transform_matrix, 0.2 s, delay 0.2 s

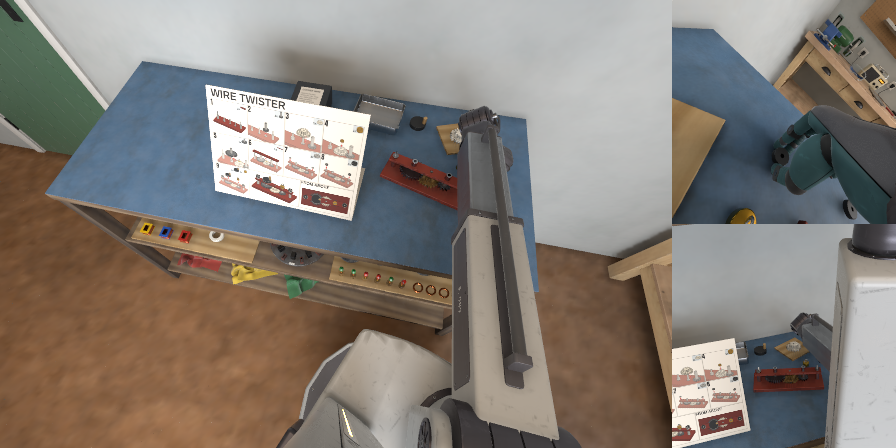R 762 159 855, 0 0 -100, 46 -89 0, 18, tips 13 30 122, 25 62 123, 6 64 123, -8 28 64, -17 31 56. Base. Head 34 63. Camera 6 208 1663, 37 26 -89, 57 -82 0
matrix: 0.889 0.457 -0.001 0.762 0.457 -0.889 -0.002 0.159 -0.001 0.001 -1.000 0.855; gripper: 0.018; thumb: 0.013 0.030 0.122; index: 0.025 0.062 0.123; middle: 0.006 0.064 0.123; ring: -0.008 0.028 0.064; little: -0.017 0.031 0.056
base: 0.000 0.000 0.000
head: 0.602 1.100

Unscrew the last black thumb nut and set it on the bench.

matrix: 0.888 0.460 -0.003 0.762 0.460 -0.888 -0.004 0.159 -0.005 0.002 -1.000 0.854; gripper: 0.003; thumb: 0.015 0.036 0.121; index: 0.024 0.059 0.122; middle: 0.006 0.061 0.123; ring: -0.008 0.029 0.063; little: -0.016 0.031 0.057
